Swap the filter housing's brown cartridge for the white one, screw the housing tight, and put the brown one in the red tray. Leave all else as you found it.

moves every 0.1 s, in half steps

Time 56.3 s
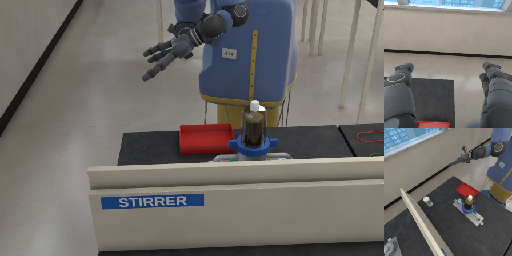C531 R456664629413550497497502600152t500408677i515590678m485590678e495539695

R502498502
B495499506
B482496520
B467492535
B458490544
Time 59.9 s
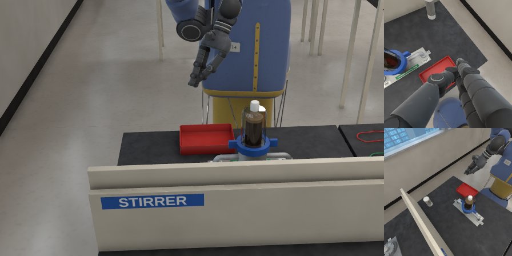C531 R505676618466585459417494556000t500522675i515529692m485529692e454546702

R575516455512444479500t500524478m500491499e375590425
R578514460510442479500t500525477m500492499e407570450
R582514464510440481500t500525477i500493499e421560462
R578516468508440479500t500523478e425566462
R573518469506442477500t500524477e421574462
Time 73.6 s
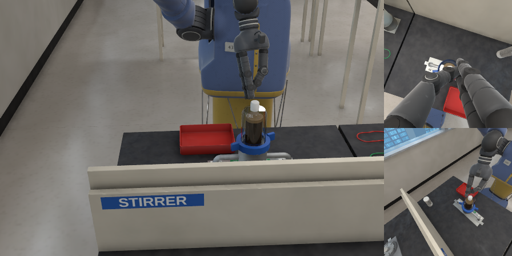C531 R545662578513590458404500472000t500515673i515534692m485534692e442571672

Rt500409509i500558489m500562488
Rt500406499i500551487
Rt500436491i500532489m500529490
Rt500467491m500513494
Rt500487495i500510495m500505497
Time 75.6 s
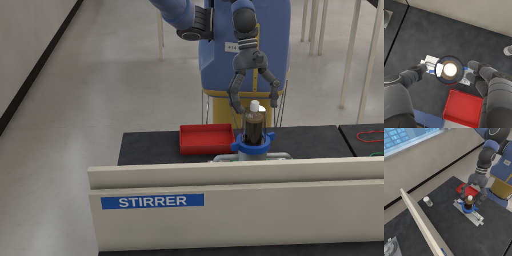C531 R544678578512590458404500473091t500441677i515555678m485554678e440577666

R504522502t500501500i500494500m500495500
R502522502i500498500m500499500
R502524502t500501500
R502524502t500509500i500495500m500494500
R504524502t500518499i500487499m500487499
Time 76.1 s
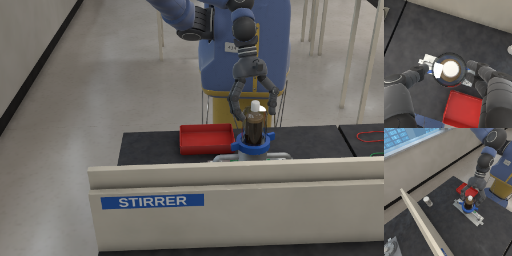C531 R544685578512590458404500473082t500447677i515550678m485551678e440580663

R504524502t500519499i500485499m500485499
R504522502t500495500i500505500m500505500
R504518502t500501500i500498500m500498500
Rt500510499i500491500m500491500
Rt500520497i500484498m500484498
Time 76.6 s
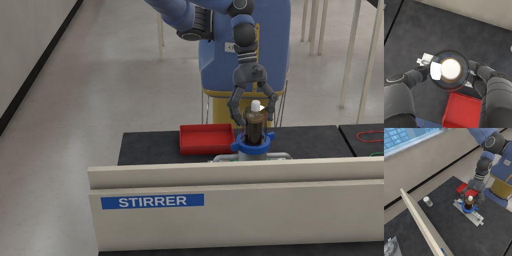C531 R544689578512590458404500473074t500453676i515549678m485549678e440582661

Rt500521496i500482498m500482498
Rm500482498
Ri500482498
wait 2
R504484502
R504472502
R502462502
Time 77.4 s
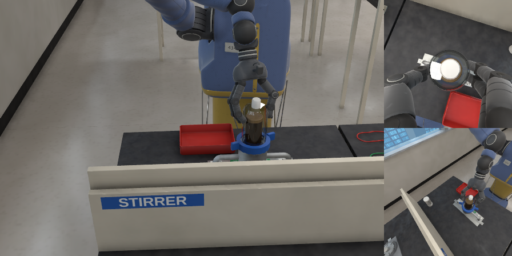C531 R545686578512590458404500473073t500453676i515548678m485549678e441581662

R502454502500500500500e498484516
R502434502e502474524
R504414500e503468530
R502394502e503466534
R502386502e506464537
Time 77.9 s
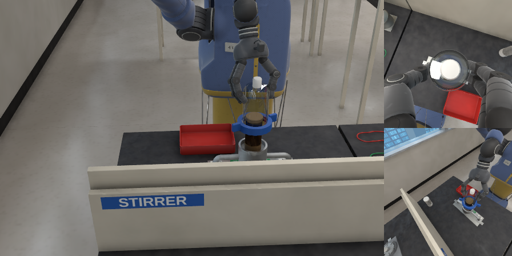C531 R545665578512590458404500473073t500453676i515548678m485549678e441573670

R504394504e509464535
R509410511e511468531
R521438530500496500500
R533462554500492500500
R544482577500488502500
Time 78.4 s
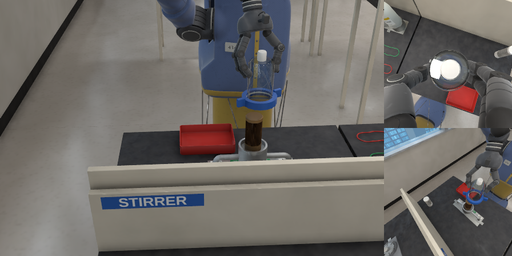C531 R549649586514590458405500469073t500453676i515548678m485549678e443566678

R553492592500486502500
R560498599500484500500e500488518
R560504599500484498500e500488516
R553522590500486500500
R544546577502486500500
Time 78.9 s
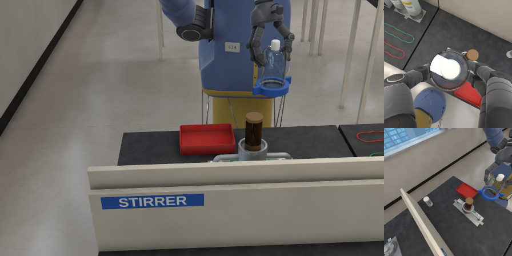C531 R563652610518589459410499457073t500453676i515548678m485549678e444561682

R533574554
R519596530502496498500e502532458
R511608513e505538450
R505612507e506542444
R502612504e508546441
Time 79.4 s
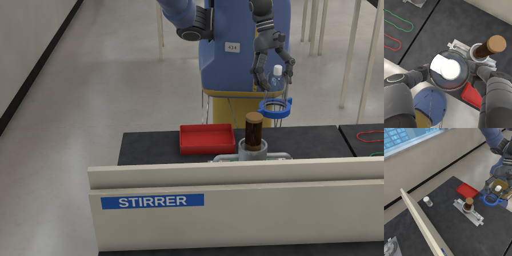C531 R567679615520590461411500454073t500453676i515548678m485549678e447569672

R502610504e510548443
R502610504e514550443
R502602504
R502582504
R502560504
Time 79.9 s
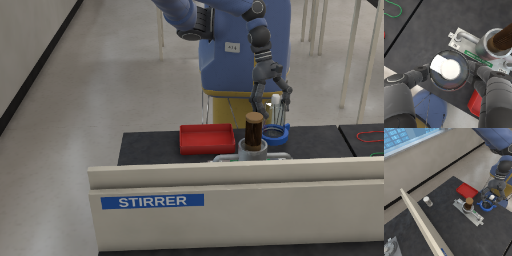C531 R566705615520590461411500454073t500453676i515548678m485549678e451581657

R502542502
R502528502
R502514502
hold
hold
Rt500516498i500487499m500487499
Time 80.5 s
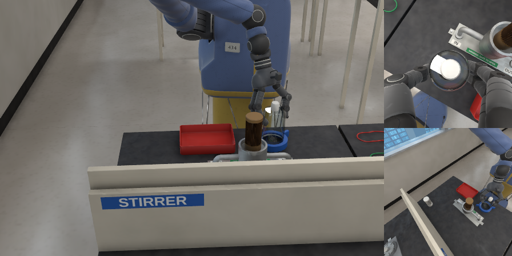C531 R566711616520590461411500454073t500453676i515548678m485549678e452585653

Rt500505500i500496500m500496500
R502496502t500499500i500501500m500501500
Rt500498500i500502500m500502500
Rt500497500i500503500m500503500
Rt500496500i500504500m500504500
Rt500487500i500511500m500511500
Rt500488500m500509500
R500498500
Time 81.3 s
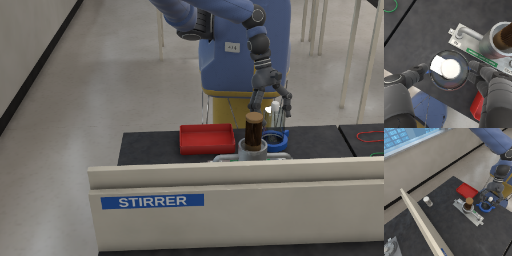C531 R566711616520590461411500454097t500440677i515559678m485559678e452585653

hold
hold
hold
hold
R502478502t500509500i500492500m500492500e497486514
R502454502t500504500i500499500m500499500
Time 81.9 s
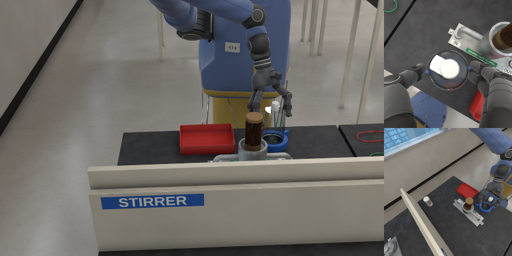C531 R566709615520590461411500454098t500439677i515560678m485559678e452583655

R502426502t500509500i500495500m500495500
R502410500t500504500i500495500m500495500
R498398496t500506500i500496500m500495500e477460550
R495396489t500501500i500495500m500495500e477460552
R487406473500502502500t500501500i500498500m500498500
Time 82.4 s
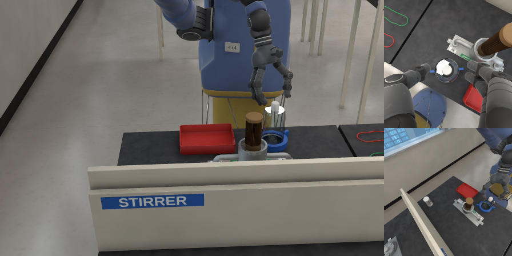C531 R565687614520590461411500454083t500448677i515553678m485552678e447573666

R475422453500506500500t500509499i500492499m500492499
R463450432500510500500t500501500i500498500m500498500
R454470417500514500500t500506500i500494500m500494500e484508502
R451488411500516502500t500497500i500501500m500502500e488512495
R451494413498516502500t500497500m500502500e491516489
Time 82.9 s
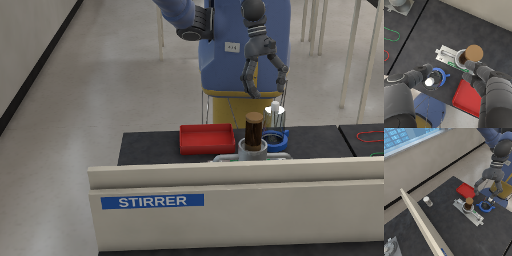C531 R556675598517590460408501462072t500453677i515547678m485547678e442573670

R452498419498514502500e491518485
R459498428498512500500e493516485
R471500445498510500500
R483498466
R492496483498504502500
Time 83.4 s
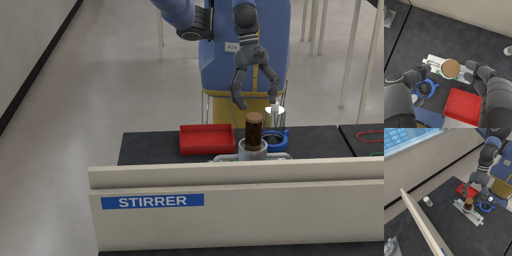C531 R545675579513590458404501472078t500449677i515549678m485549678e440576667

R497496494
hold
hold
R502514500
R500530498
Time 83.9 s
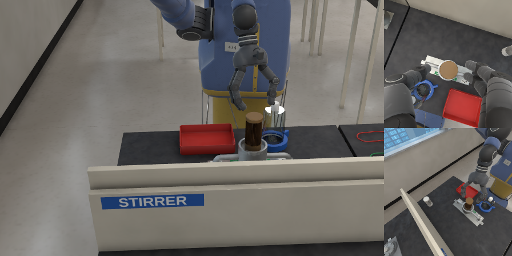C531 R544675578512590458404500473078t500449677i515549678m485549678e441576666

R498552498
R498564498t500504500i500496500m500496500
R500568500t500505500i500495500m500495500
R502566502t500505500i500495500m500495500e496530476
R502554502t500505500i500495500m500495500
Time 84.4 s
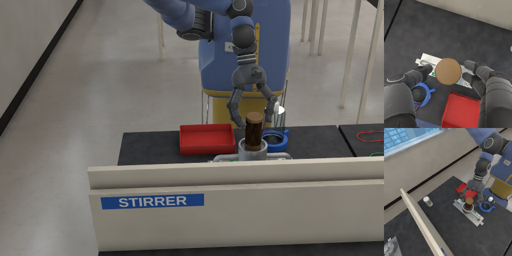C531 R544690577512590458404500473071t500453677i515546678m485546678e440584660

R502536502t500505500i500495500m500495500
R502516502i500497500m500497500
Ri500498500m500498500
Rt500506499i500495499m500495499
Rt500503500i500497500m500497500
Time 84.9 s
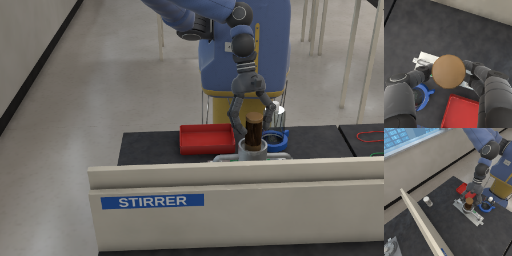C531 R544697577512590458404500473058t500459676i515540678m485540678e440586658

Rt500505500i500496500m500495500
Rt500504501i500496501m500496501
Rt500505500i500496500m500496500
Rt500499500i500495500m500500501
Ri500495500
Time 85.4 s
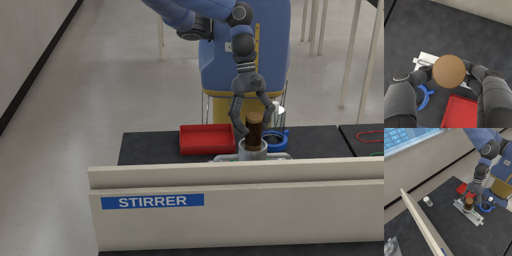C531 R544697577512590458404500473049t500464677i515534678m485536678e440586658

Ri500495500
Rt500505499i500498500m500496499
Rt500513497i500494498m500491497
Rt500519495i500489496m500486496
Rt500518495i500487496
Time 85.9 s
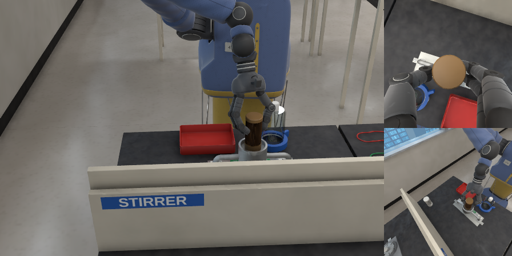C531 R544697577512590458404500473045t500465676i515531678m485534678e440586658

Rt500518495i500487497m500486497
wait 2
R502478502
R502458502
R502442502
R498444502
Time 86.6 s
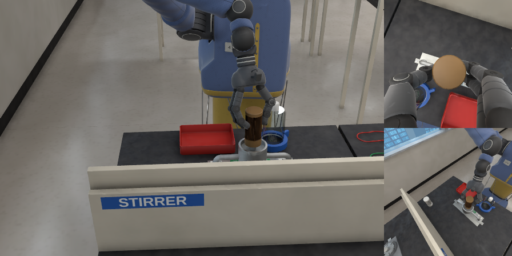C531 R543690577512590458404500473045t500466676i515532678m485534678e440583661

R482460496500502500500
R463478490500506500500e478496516
R437492486500510500500e466502519
R417496482500514500500
R402498478500516502500
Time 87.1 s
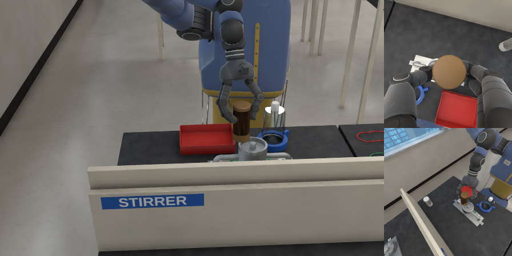C531 R531685574509590457402500479045t500466676i515532678m485534678e432582666

R398496478500516502500
R400496476500516500500e449516525
R398496476500518500500e451516525
R398496476498520502500e455516524
R400502478498520502500e460518520
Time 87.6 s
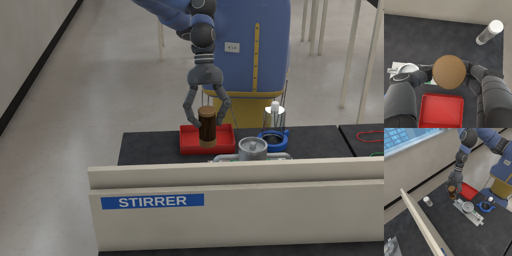C531 R503685567503590456400501495045t500466676i515532678m485534678e419586673

R412518479500516502500
R423536482500514502500
R447564489
R468584495e476546481
R488594499e485546472
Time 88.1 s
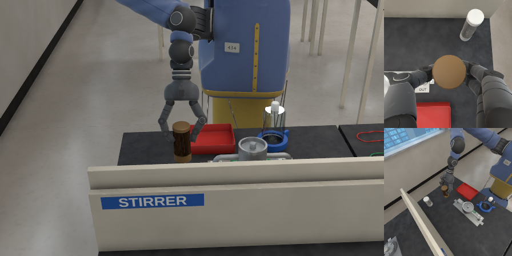C531 R485698562498590456400500504045t500466676i515532678m485534678e411594673

R500590502e491544471
R502574504e490542475
R504554504e484550476
R502536502e480552480
R502528502e483546484
